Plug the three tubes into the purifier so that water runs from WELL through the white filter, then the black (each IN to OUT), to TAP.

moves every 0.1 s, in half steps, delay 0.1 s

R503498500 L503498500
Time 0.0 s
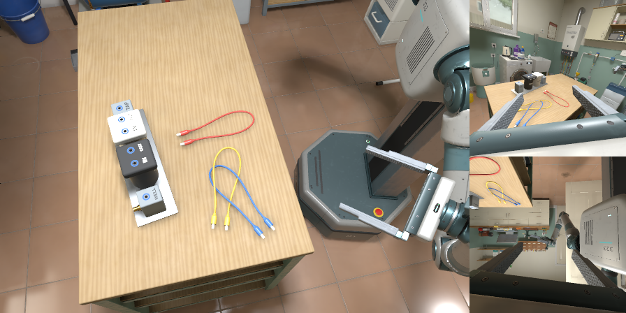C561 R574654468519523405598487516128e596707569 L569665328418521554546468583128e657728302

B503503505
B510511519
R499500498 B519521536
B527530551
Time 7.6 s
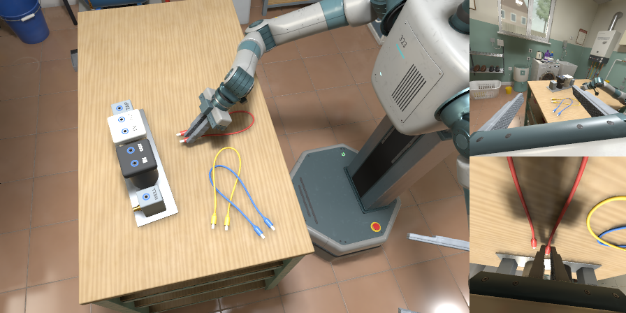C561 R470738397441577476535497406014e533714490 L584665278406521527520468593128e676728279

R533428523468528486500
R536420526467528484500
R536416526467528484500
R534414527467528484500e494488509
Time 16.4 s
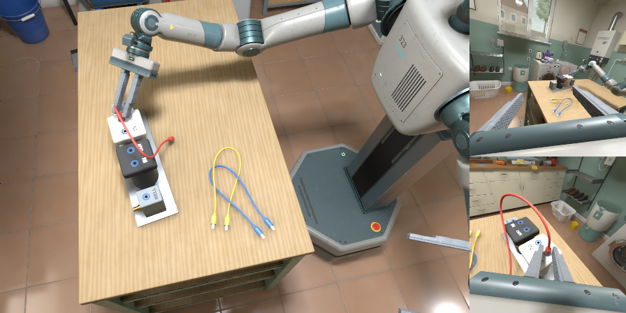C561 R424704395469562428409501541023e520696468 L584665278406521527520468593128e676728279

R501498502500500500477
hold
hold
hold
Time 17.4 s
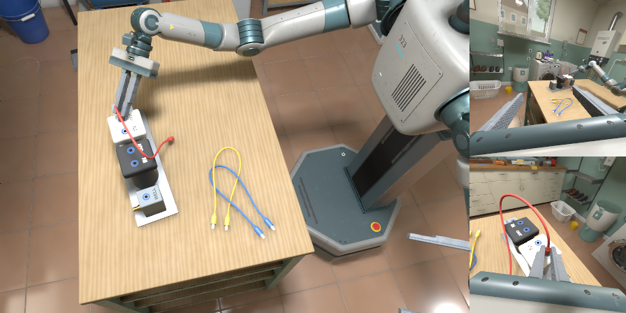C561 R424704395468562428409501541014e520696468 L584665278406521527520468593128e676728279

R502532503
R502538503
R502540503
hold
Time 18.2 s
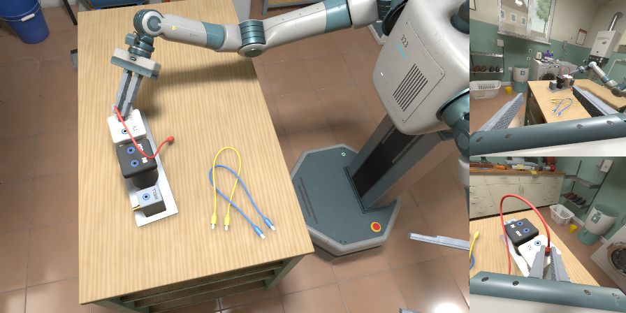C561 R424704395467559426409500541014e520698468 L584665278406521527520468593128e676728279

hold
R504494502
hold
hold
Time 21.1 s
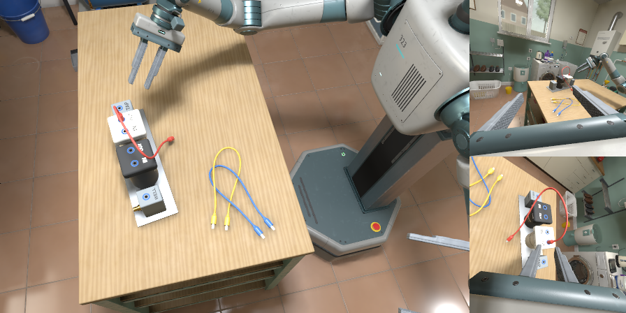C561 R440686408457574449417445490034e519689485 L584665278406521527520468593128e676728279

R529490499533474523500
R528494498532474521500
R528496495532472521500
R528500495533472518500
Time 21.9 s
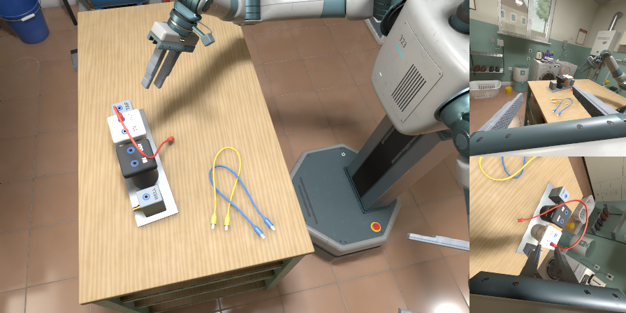C561 R449685406451580465444440443034e517683487 L584665278406521527520468593128e676728279

R528516495533472516500
R527520493535472514500
R527522493535472512500
R526526491535472512500
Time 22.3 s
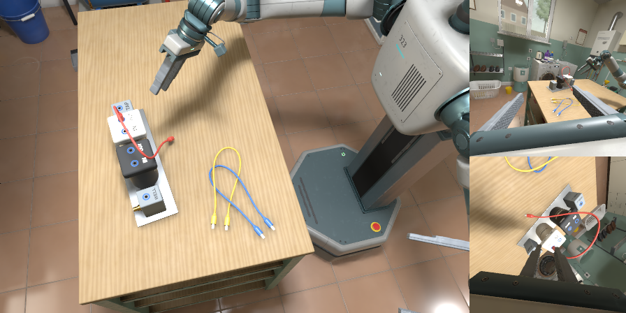C561 R453688404448581473461449423034e516680487 L584665278406521527520468593128e676728279

R524528493535472512500
R524534493535472512500
R524536493537470511500e495486493
R524540493537470508500e493472493
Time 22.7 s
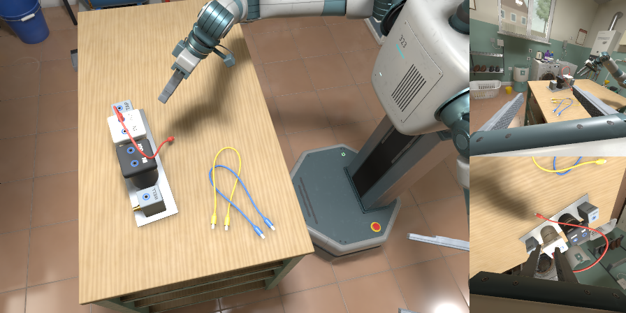C561 R457693402446582482478465409034e516679486 L584665278406521527520468593128e676728279

R523542494537472508500e494476495
R523546494536472506500
R520548493536472506500
R520550493537472503500
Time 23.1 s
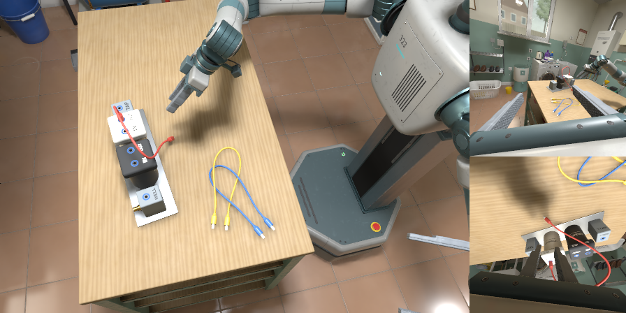C561 R461701401444582491496487401034e515675485 L584665278406521527520468593128e676728279

R517554493537472503500
R517556493538472502500e493480476
R514560492537470501500e492474479
R511560495537470501500
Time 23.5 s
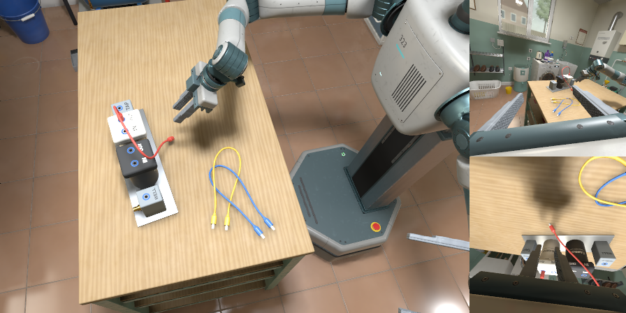C561 R464710399443582500513509401034e514675481 L584665278406521527520468593128e676728279

R509564496536472499500
R505564497536472499500
R501562494538472498500
R496556498535474497500
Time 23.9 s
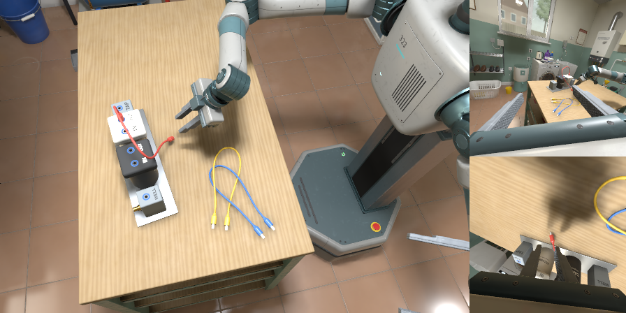C561 R465721398442581508530531410034e513673477 L584665278406521527520468593128e676728279

R493548497530478498500
R488542501523484498500
R488534501518488497500
R491520501
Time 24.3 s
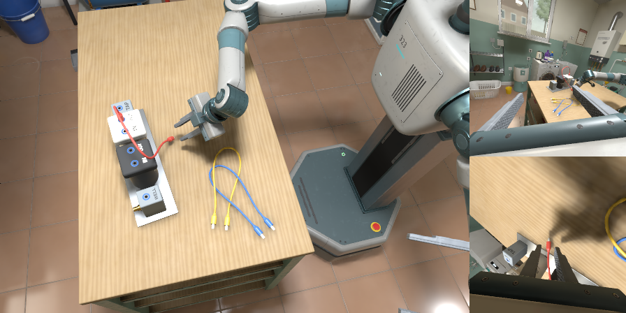C561 R464731397441579516542547422034e513674471 L584665278406521527520468593128e676728279

R494508502504496499500
hold
hold
hold
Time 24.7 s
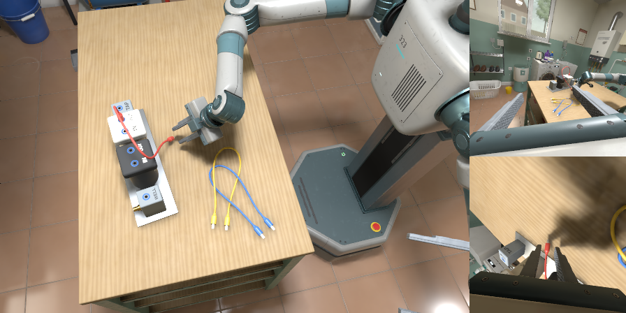C561 R462734397442579518545550426034e513674469 L584665278406521527520468593128e676728279

R491510501
R480520502
R472530502
R470530502
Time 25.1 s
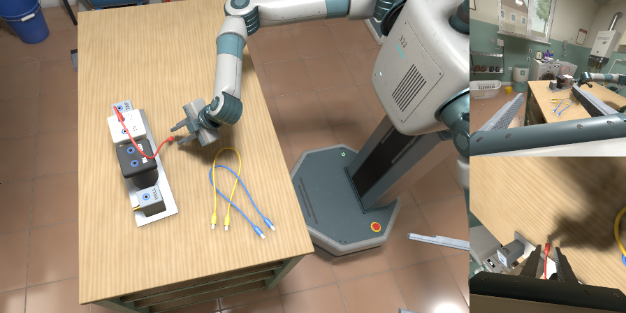C561 R460736397442579518545550426034e513675469 L584665278406521527520468593128e676728279

R473526504
R481520504
R488512504
hold
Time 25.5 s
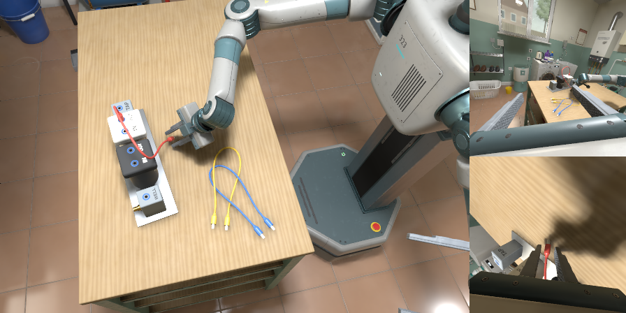C561 R456741397442579518545550426034e513677468 L584665278406521527520468593128e676728279

hold
R501498502498500501466
hold
hold
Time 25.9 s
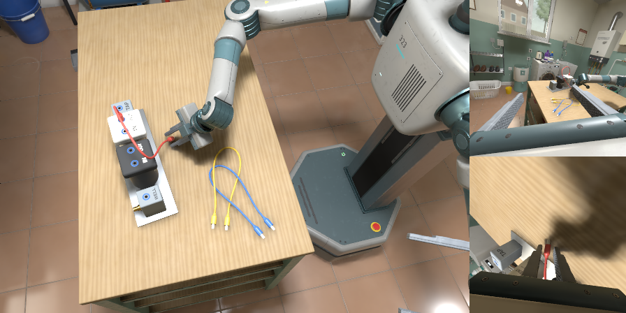C561 R455741397442579518545550426016e514677468 L584665278406521527520468593128e676728279

hold
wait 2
R510474503497498500500
R514448502496498501500
R510412497488496504500
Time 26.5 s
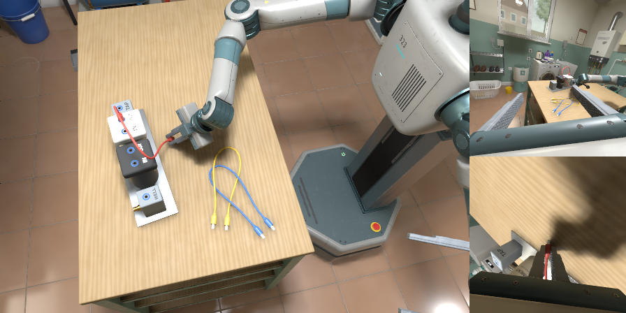C561 R455740397441579517545549426014e514677468 L584665278406521527520468593128e676728279

R505394487483494504500
R494378475479494505500
R488372466477494506500
R482370461476494507500
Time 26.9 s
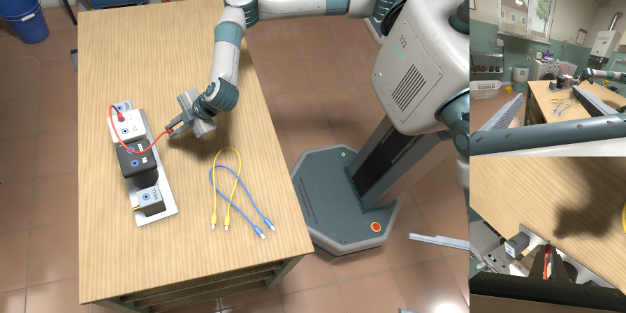C561 R456724395439579509546544423014e512670473 L584665278406521527520468593128e676728279

R479370456477492509500
R475370451474492509500
R471374445474490509500e497450492
R466380436469490508500e497454485
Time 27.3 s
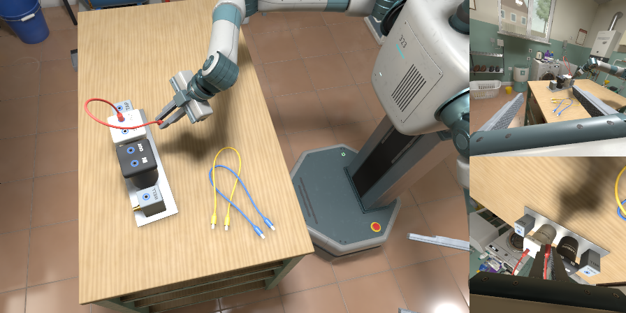C561 R453702387436576495548535419014e511661474 L584665278406521527520468593128e676728279

R461388425465488510500e498466484
R457416415460486509500e499494481
R453448410458484510500e499522478
R456500414457484508500
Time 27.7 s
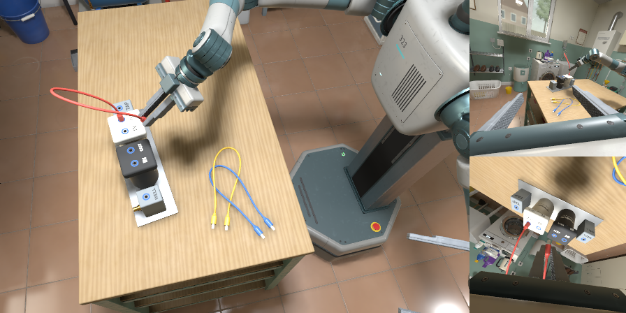C561 R446683375433571477552521417014e511654471 L584665278406521527520468593128e676728279

R461544425460486509500
R471574445466488507500
R482584464475490506500
R492578481482492503500
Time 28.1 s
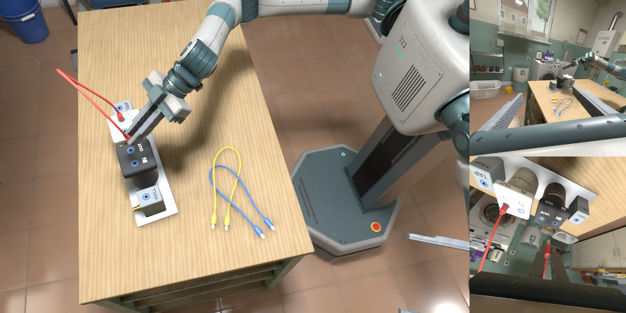C561 R439687361434560456558505419014e512665469 L584665278406521527520468593128e676728278

R500562493
R502538499
R501518502498500501500
R502504503
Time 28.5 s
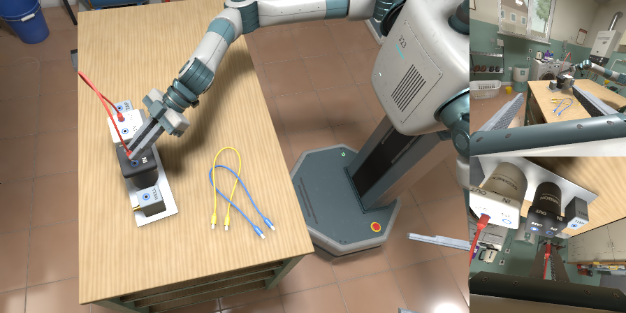C561 R437698358435556449561499421014e513675470 L584665278406521527520468593128e676728278

hold
hold
hold
hold
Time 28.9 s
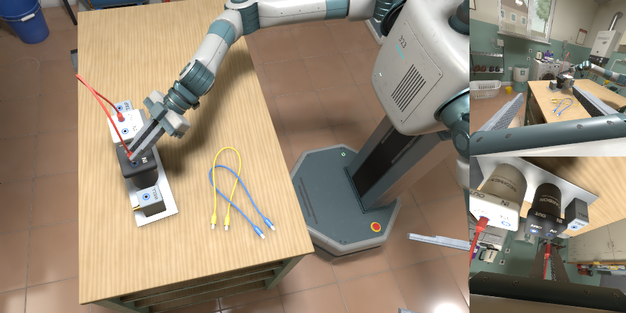C561 R437699358434556449561499420014e513676470 L584665278406521527520468593128e676728278

R502506503500500503500
R502512503
R502518503
R502516503
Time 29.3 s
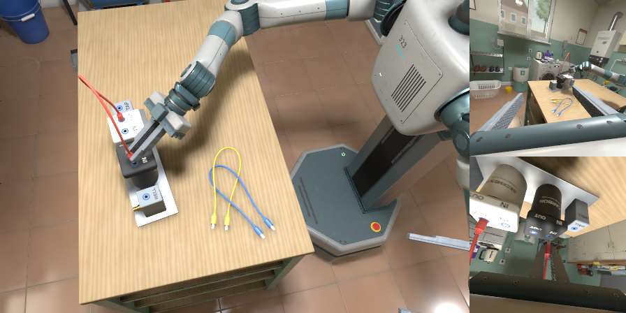C561 R437701358434555449561500420014e513677471 L584665278406521527520468593128e676728278

R502518503
R502518503
R502522503
R502526503
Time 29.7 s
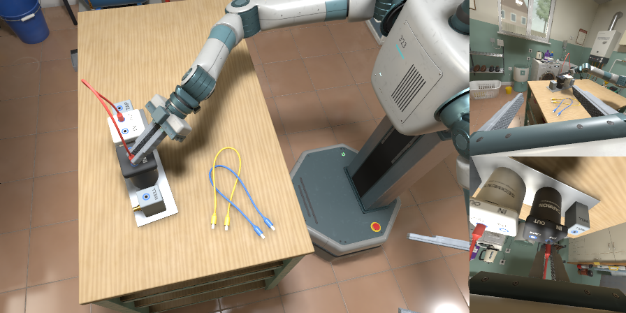C561 R437704358433554449561500420014e514679471 L584665278406521527520468593128e676728278

R501534502500500500500
R501536502
R501534502
hold
